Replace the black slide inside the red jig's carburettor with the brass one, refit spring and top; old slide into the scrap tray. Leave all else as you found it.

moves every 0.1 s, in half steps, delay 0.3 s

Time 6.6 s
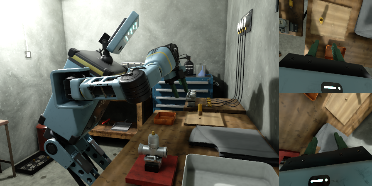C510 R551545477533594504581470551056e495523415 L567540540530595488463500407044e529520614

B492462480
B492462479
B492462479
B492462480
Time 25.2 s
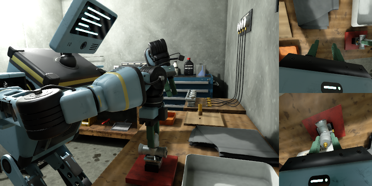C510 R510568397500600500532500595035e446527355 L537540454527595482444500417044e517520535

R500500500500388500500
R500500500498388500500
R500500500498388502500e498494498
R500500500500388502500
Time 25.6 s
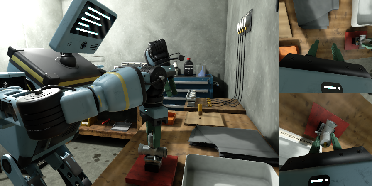C510 R510568396500600500452500588035e446527355 L537540454527594482444500417044e516519535

R500500500500388500500
R500500500500390502500
R500500500500390502500e503496503
R500500500500388500500
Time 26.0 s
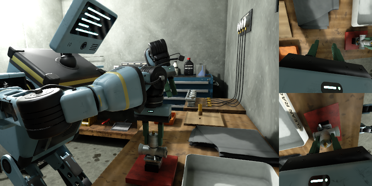C510 R510568396500600500403500523035e447527355 L537541454527595482444500417044e517520535

R498500500498388500500
R498500500498388502500
R498500500500388502500e502494502
R498500500500390502500
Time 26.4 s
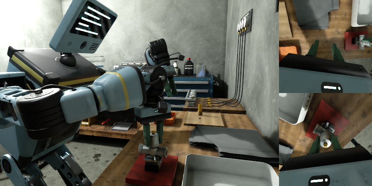C510 R510568396500600500417500444035e446527355 L537540454527594482444500417044e516519535

R498500500498390502500
R498500500498392502500
R498500500500424500500
R498500500500468500500
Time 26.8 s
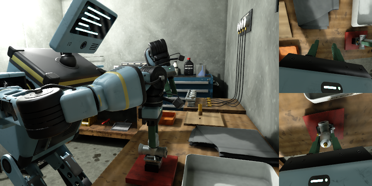C510 R510568396500600500485500401035e446527355 L537540454527595482444500417044e516520535

hold
hold
R498500500498500500510
R498500500500500500507
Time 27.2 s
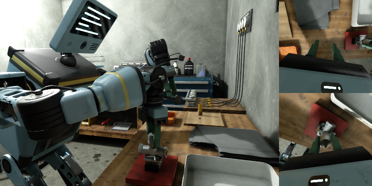C510 R510568397500600500538500408035e447528355 L537540454527595482444500417044e516520535

R500500500500502500500
hold
R500500500500516500500e502492502
R500500500500554500500
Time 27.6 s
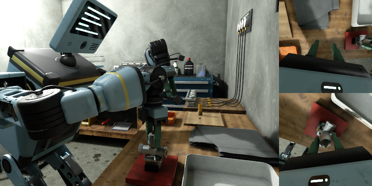C510 R510568397500600500539500408042e447528355 L537540454527595482444500417044e516520535

R500500498500588500500
R500500500500602500500e500498500
R500500500500604500500
R500500500500602498500
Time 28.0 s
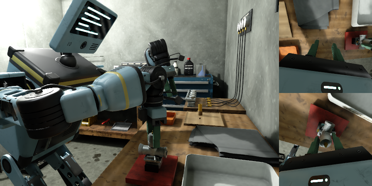C510 R510568397500600500521500402042e447527355 L537540454527595482444500417044e516520535

R500500500500602498500
R500500500500602500500e498496498
R500500500500602500500
R500500500500604500500
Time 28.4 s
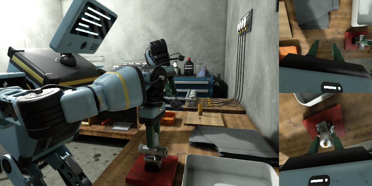C510 R510568397500600500448500415042e447527355 L537540454527595482444500417044e517520535

R500500500500604500500
R500500500500602500500e498498498
R500500500500602500500
R500500500500602498500
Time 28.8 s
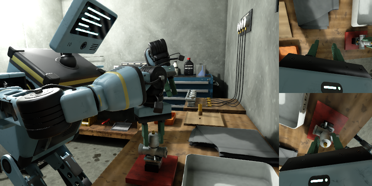C510 R510568397500600500403500475042e447527355 L537540454527595482444500417044e517520535

R500500500500602498500
R500500500500602500500e498496498
R500500500500602500500
R500500500500602500500
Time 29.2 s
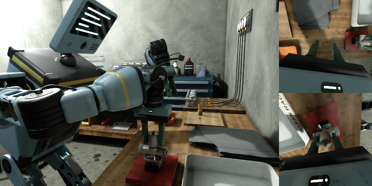C510 R510568397500600500413500549042e447527355 L537540454527595482444500417044e517520535

R500500500500604500500
R500500500500604498500e500498500
R500500500500602498500
R500500500502602498500
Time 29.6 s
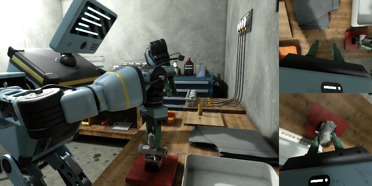C510 R510568396500600500471500596042e447527355 L537540454527595482444500417044e516520535

R500500500502602500500e502500502
R500500500500602500500
R500500500500602500500
R500500500500604498500e502500502
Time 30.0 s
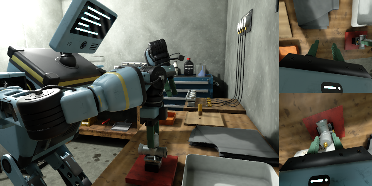C510 R510568396500600500546500589042e447528355 L537540454527595482444500417044e516519535

R500500500500588498500
R500500500500548500500
hold
hold
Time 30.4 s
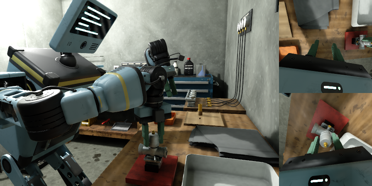C510 R510568396500600500595500532042e447528355 L537540454527595482444500417044e516519535

R500500500500500500483
hold
hold
hold
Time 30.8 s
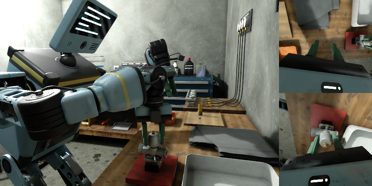C510 R510568396500600500599500512042e447528355 L537540454527595482444500417044e516519535

R500500500500482500500
R500500500500440500500
R498500500500404500500e500494498
R498500500500390500500
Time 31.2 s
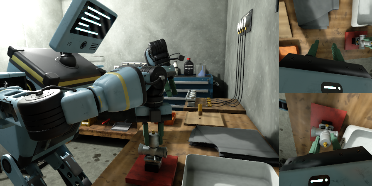C510 R510568396500600500599500511034e447528355 L537540454527595482444500417044e516519535

R498500500500388502500
R498500500500390502500
R498500500500390502500e498496498
R498500500498388502500
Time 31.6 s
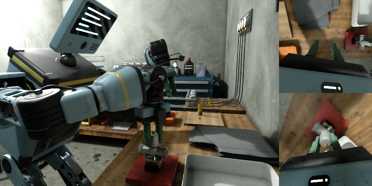C510 R510568396501600500575500566034e447527355 L537541454527595482444500417044e517520535

R498500500498388502500
R498500500498388502500
R498500500498388502500e503494503
R498500500498388502500
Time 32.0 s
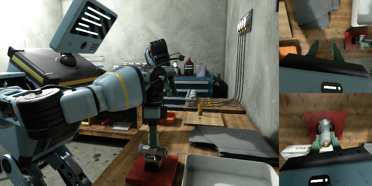C510 R510568396501600500502500600034e446527355 L537540454527595482444500417044e516520535

R498500500498388500500
R498500498498390500500
R498500498498390502500e500496500
R500500498498388502500
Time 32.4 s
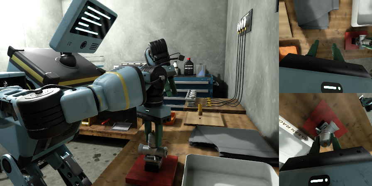C510 R510568397500600500427500569034e447527355 L537540454527594482444500417044e516519535

R500500498500388500500
R500500498500388502500e500496500
R500500498498390502500
R500498500498390500500
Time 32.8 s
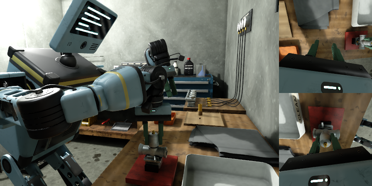C510 R510568397500600500400500493034e447527355 L537540454527595482444500417044e516520535

R500498500498388500500
R500498500498388502500e500494502
R500498500498388502500
R500498500498388500500
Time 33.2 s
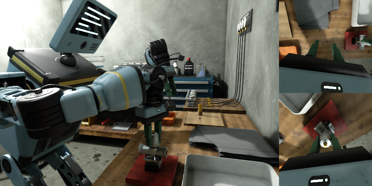C510 R510568397500600500438500422034e447527355 L537540454527595482444500417044e516520535

R500500500500406500500
R500498500500450500500
hold
R500500500500498500500
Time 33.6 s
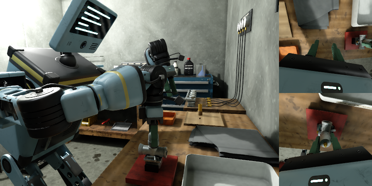C510 R510568397500600499516499401034e447527355 L537540454527595482444500417044e516519535

R500500500
hold
R500496500
R500490500
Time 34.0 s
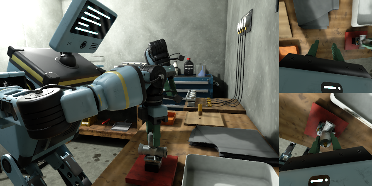C510 R510568396500600499538499407034e447527355 L537540454527595482444500417044e516519535

R500480500
R500466500
R500456498e498470500 L499500496500500500496
R495452489500504498500e495466497 L493502487500504500500
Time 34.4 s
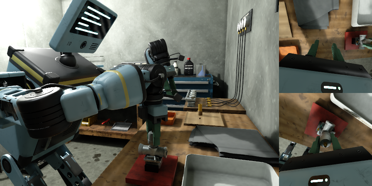C510 R510566396500600500538499407034e447527355 L537540454527595482444500417044e516519535

R490456472499510496500e480460482 L485506469500508500500
R480464449498516492500e458464460 L475510444500512498500
R472478428497524488500e443482447 L466522422500516500500
R469480415498528484500 L461518408498518498500
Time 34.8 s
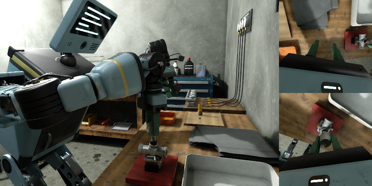C510 R509557395501600499536499407034e446521355 L536540452527594481442500418044e517520534

R465484407497530484500 L458520405498520498500
R465484405497530484500 L456520403498520498500
R465484405495530485500 L456520403498520498500
R462486404494532483500e423502458 L456520403498522498500
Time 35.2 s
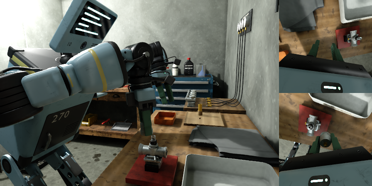C510 R503552379511599496518495402034e435517345 L529545435525594477433500426040e517520522

R463484406496532482500e424500464 L458522403498522498500
R466484411497528484500e430504471 L459522407498520498500
R471488425495524489500e444502480 L463522418498518500500
R480492447496518491500 L472522439498514500500
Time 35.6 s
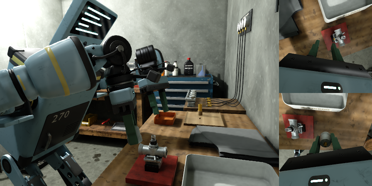C510 R495548358521597489494490401034e419518334 L519549414522594473422500438040e515522504

R489492470499510494500 L483520461498508498500
R495498489500504498500 L492516481
R499500496 L497510495500502500500
L500504500
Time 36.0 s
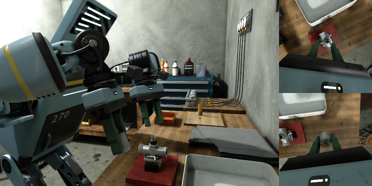C510 R489546344527595483477489403034e406518330 L512554398519593469415500447040e510523490

hold
hold
L502510498
L502520498
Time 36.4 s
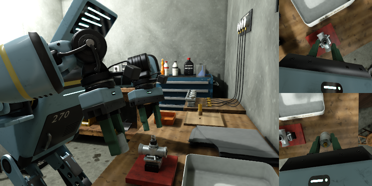C510 R489546343528595483476489403034e405518329 L511556397519593469414500449040e509524488

L502530498
L502534498
L500526498
L500514498
L500506500
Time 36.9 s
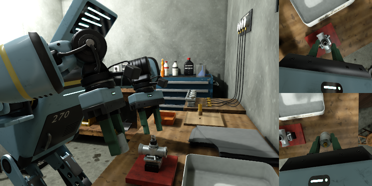C510 R489546343528595483476489403034e405518329 L512560396519593469414500449040e509526488

hold
hold
L500500500500500500470
hold
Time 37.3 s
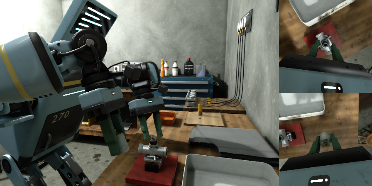C510 R489546343528595483476489403034e405518329 L512564396519593469414500449040e509529488

hold
hold
hold
hold
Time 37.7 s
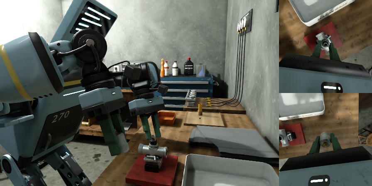C510 R489546343528595483476489403034e405518329 L512564396519593469414500449018e509529488

L500492500500500500496
L500482502500498500504
L507468511500496500500
L513460524500494500500
L529464549500488500500
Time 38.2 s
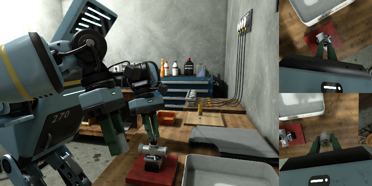C510 R489546343527595483476489403034e405518329 L512563396519593469414500448014e509528488

L540476571500484500500
L550488587500482500500
L556496594500480500500
L556500596502480500500
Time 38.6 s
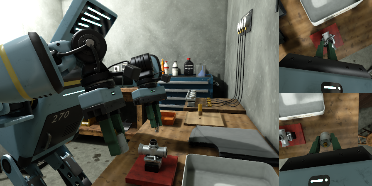C510 R489546343528595483476489403034e405518329 L516555403521593470418500443014e511525492

L554500596502480500500
L554500596500480502500
L556502596500480502500
L556502596502480500500e499498580
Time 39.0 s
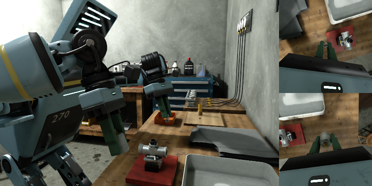C510 R489546343528595483476489403034e405518329 L528554424525593474427500431014e516525510

L556500594502478500500
L556498596500478500500
L556502596500480500500
L556500596500480500500
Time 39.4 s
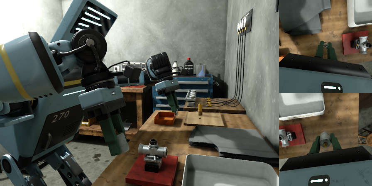C510 R489546343528595483476489403034e405518329 L540554445529593478439500421014e518527528

L556500596500480500500
L556500596502480500500
L554500595502478500500
L554500595500478500500
